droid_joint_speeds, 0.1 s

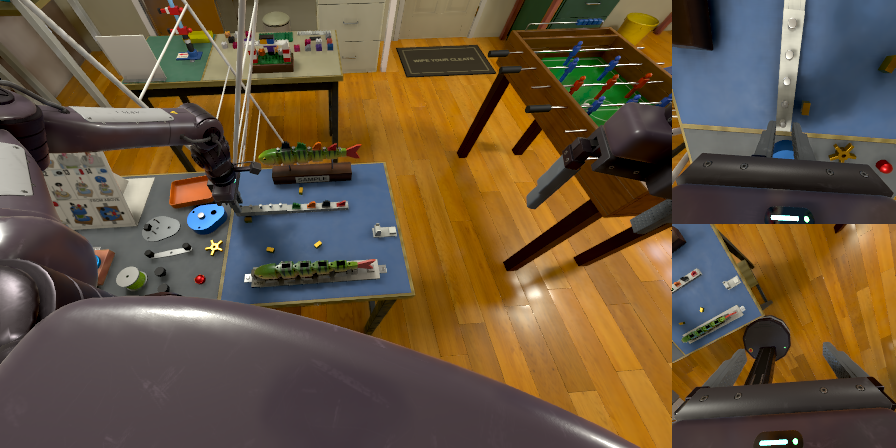R joints -17 139 44 121 -75 47 154, 386 -218 1229, 0 0 -100, 0 -100 0, 110. L joints 90 61 -124 80 -57 4 -138, 466 438 848, -1 2 -100, -93 -37 0, 22. Torso joints 803. Base. Head 18 59. Camera 120 22 1498, 49 16 -86, 30 -95 0

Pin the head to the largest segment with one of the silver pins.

[0.00, 0.00, 0.00, 0.00, 0.00, 0.00, 0.00, 0.00, -0.01, 0.00, -0.01, -0.03, 0.02, 0.01, -0.02, 0.80, 0.000, 0.000, 0.000, 0.00, 0.00, 0.00]
